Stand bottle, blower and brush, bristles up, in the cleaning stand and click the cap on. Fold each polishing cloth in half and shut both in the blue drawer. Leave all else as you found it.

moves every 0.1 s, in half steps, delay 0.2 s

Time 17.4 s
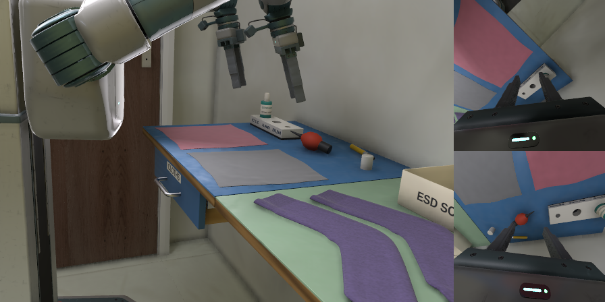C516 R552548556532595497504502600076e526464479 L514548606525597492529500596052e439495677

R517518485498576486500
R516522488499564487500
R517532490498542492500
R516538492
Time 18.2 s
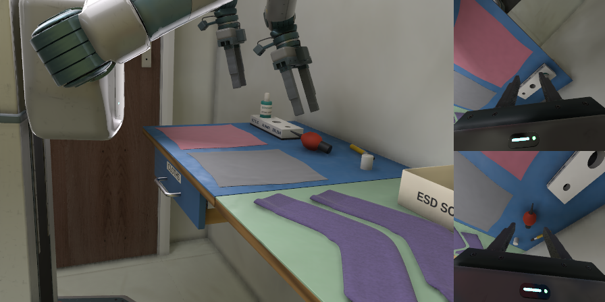C516 R558556551533591474561501580076e522466494 L514548606525597492529500596052e439495677

R505516497499502498500
R514536491501504497500
R518560487
R519572484500504500500
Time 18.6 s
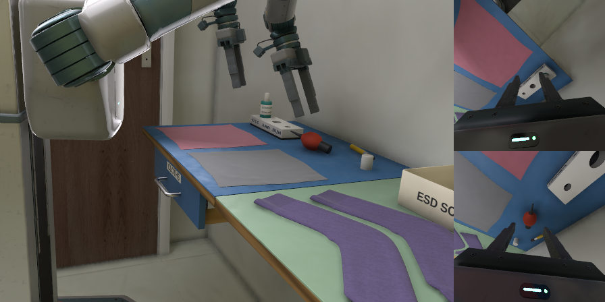C516 R558558551533591474561500579076e522467494 L514548606525597492529500596052e439495677

R517578485
R515578489e526534479
R512570492
R508558494
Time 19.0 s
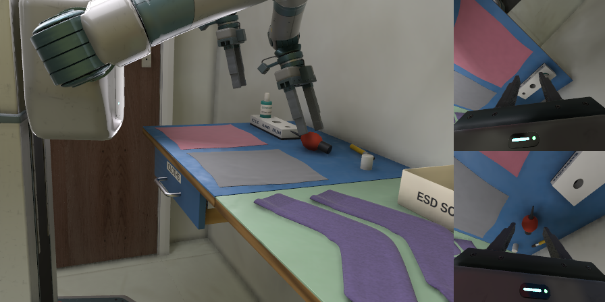C516 R562570548533591473563500578076e525473494 L514548606525597492529500596052e439495677

R505536497
R502518499
hold
R499502503502500499465
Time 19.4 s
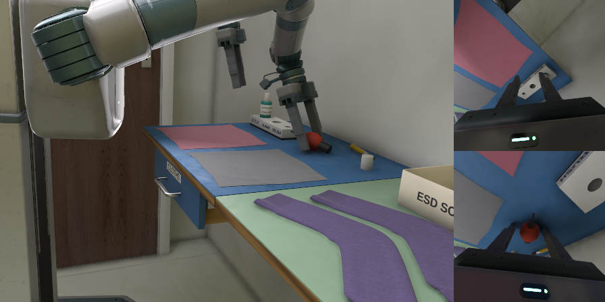C516 R563578547533591473563500578076e528479494 L514548606525597492529500596052e439495677

hold
hold
hold
hold
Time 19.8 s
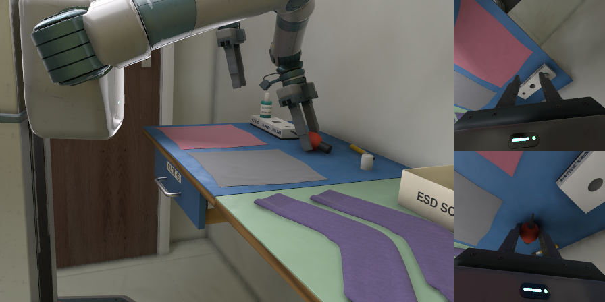C516 R564579547533591474563499578046e528479494 L514548606525597492529500596052e439495677

hold
R497478504
R497452508499500498497
R492420521
R488406536502500504500
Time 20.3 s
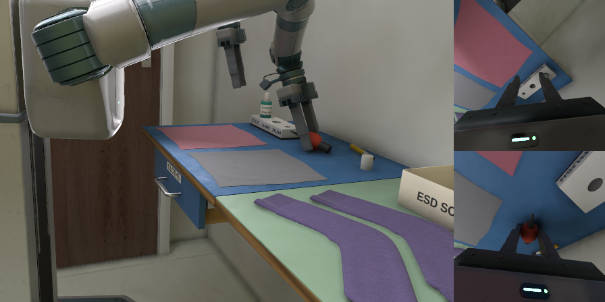C516 R563579547533591474563499578043e528479494 L514548606525597492529500596052e439495677

R479418554517504518500
R473442566535506537500
R467466580551508551500
R461476591560510558500
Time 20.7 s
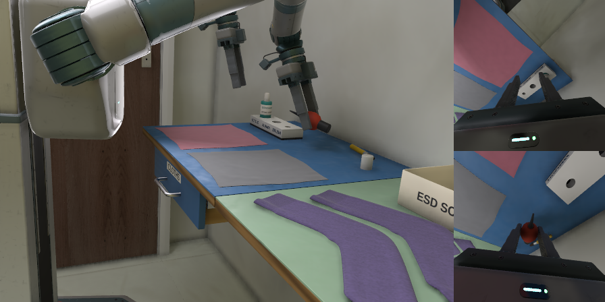C516 R562564552531592476563499578043e525473494 L514548606525597492529500596052e439495677

R456476605564512561500
R453474613565512562500e545586437
R453472615565510562500e541596450
R454468614565510562500e536608454
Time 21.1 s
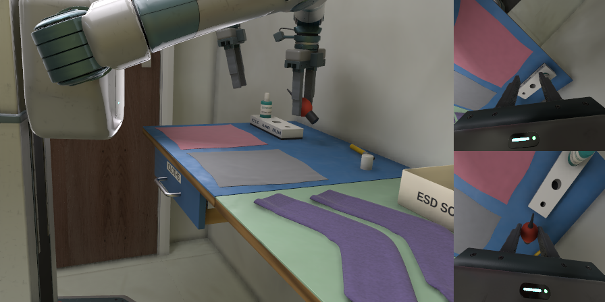C516 R555559566499600507568496573043e532481485 L514548606525597492529500596052e439495677

R457466611565512562500e532618461
R461464605565512562500e527626468
R468470588560512558500
R475478569552510550500
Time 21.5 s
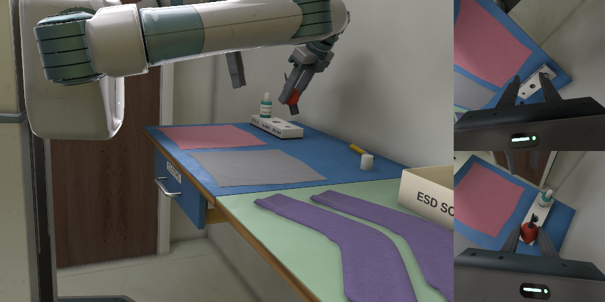C516 R547553586465583543574497567043e537498482 L514548606525597492529500596052e439495677

R482494551533506533500
R487510539
R490514527506500504500
hold
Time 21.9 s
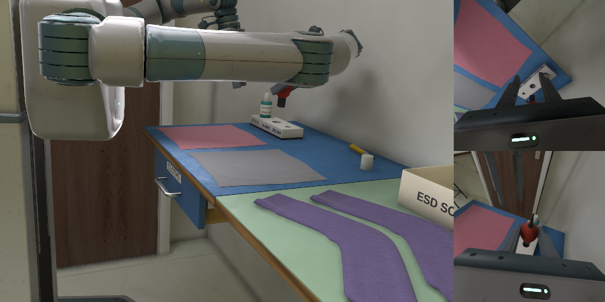C516 R543549598447553567578500562043e538517482 L514548606525597492529500596052e439495677

hold
hold
hold
R497502504
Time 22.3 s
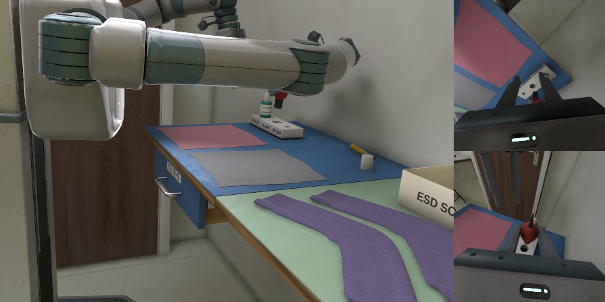C516 R542550601446550568578500562043e538520484 L514548606525597492529500596052e439495677

hold
R495504504
hold
hold
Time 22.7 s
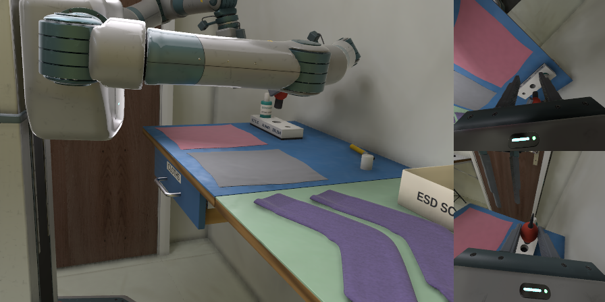C516 R542550601446550568578500562043e538520484 L514548606525597492529500596052e439495677

hold
R498518501494500496500
R498534501488500493500
R497546499482500491500
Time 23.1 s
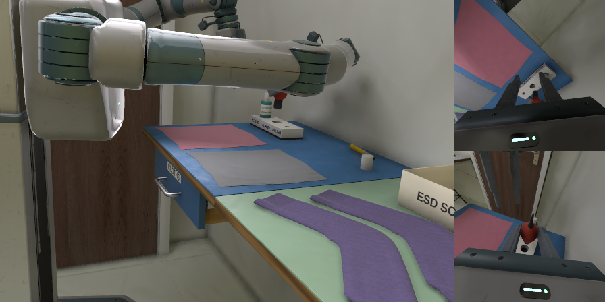C516 R541551601446550568578500562043e538520484 L514548606525597492529500596052e439495677

R497546499481500489500
R497534499
hold
hold
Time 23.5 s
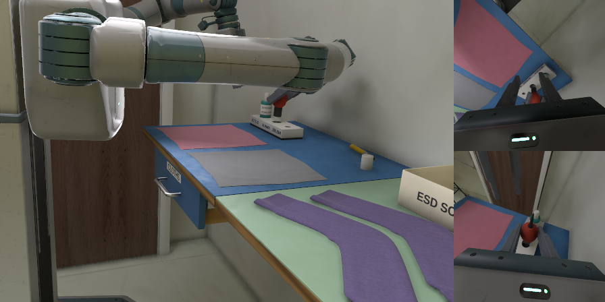C516 R541558601449559563578501562043e537518486 L514548606525597492529500596052e439495677

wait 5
R501500502
hold
hold
hold
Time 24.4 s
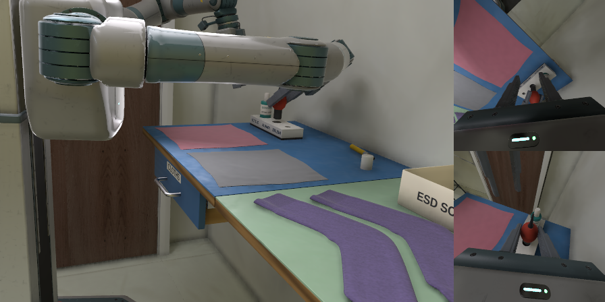C516 R541559601450560562578501562043e537518486 L514548606525597492529500596052e439495677

R497512504
R495524504
R495536504
R497540504
R499540503
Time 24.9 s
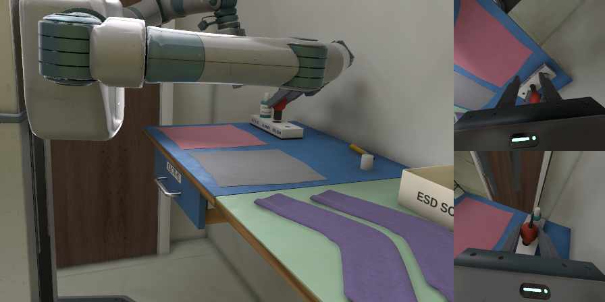C516 R541560601450560562578501562043e537519486 L514548606525597492529500596052e439495677

R499538503
R498526501
hold
hold
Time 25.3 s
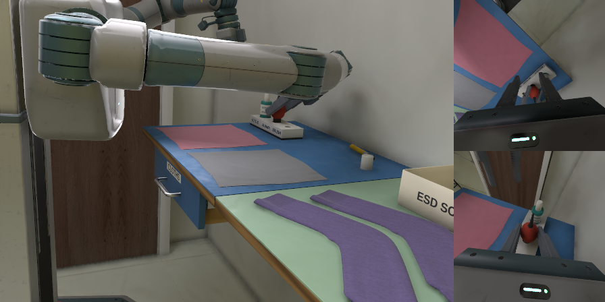C516 R541567601450560562578501562043e537523486 L514548606525597492529500596052e439495677

R498504501497500499519
hold
hold
R499502503500500500500
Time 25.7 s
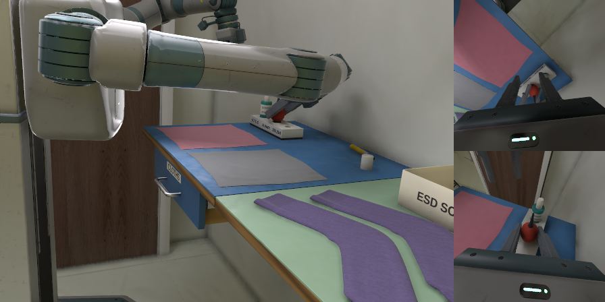C516 R541568601450560562579501562045e537524486 L514548606525597492529500596052e439495677

hold
hold
R511478490
R521456475500500500480
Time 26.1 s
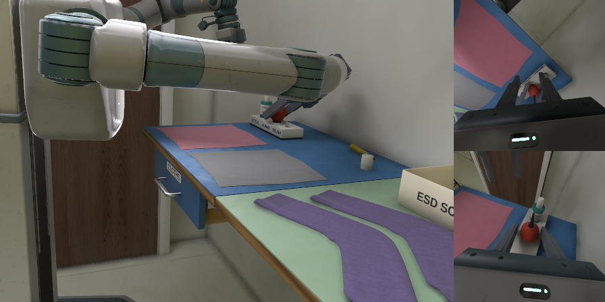C516 R541568601450561562578501562062e537524486 L514548606525597492529500596052e439495677

R541434450500502500500
R555432430500504500500
R572452413497512499500e523462399
R584478401496518497500
